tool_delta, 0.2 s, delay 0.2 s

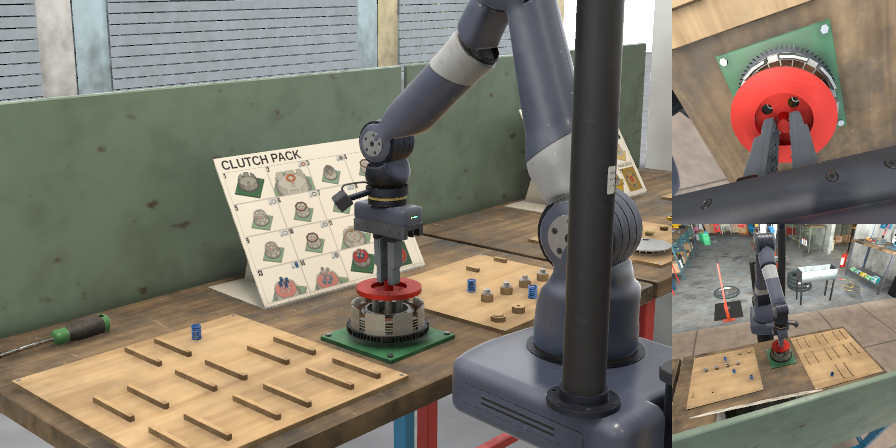R 78 449 1513, 1 100 0, -70 1 71, 14. Base. Camera 1422, 0 23 97, 100 2 0

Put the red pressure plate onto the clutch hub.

R498501500500500500486 B500500500
